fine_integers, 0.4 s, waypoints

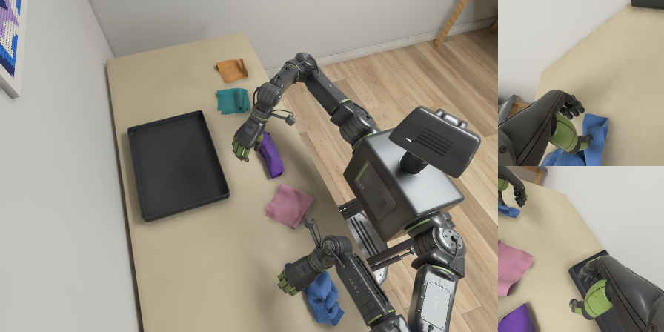R 410 -283 950, -1 0 -100, 87 49 0, 40, tips 15 19 124, 21 74 125, 4 74 125, -12 75 122, -27 77 110. L 415 129 825, 0 -1 -100, -99 -15 0, 45, tips 15 -17 125, 21 -77 126, 4 -77 125, -13 -78 122, -27 -79 109. Base. Camera 618 275 1835, -18 -49 -85, -94 33 0
41024,-28303,94968,-15779,-27081,19,3977,1458,1938,12428,2121,7400,12501,372,7431,12519,-1247,7507,12167,-2712,7705,10964,41460,12934,82501,23791,-20411,17,4528,1479,-1686,12455,2119,-7706,12562,415,-7721,12550,-1258,-7758,12184,-2730,-7928,10874,0,0,0

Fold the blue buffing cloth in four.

41038,-28298,94979,-15780,-27082,16,3966,1471,1914,12430,2118,7406,12498,376,7437,12515,-1244,7513,12164,-2716,7721,10963,41062,13029,79832,23619,-20441,-79,4404,1466,-1726,12453,2122,-7686,12561,414,-7708,12551,-1261,-7736,12182,-2735,-7937,10869,10,2,-2
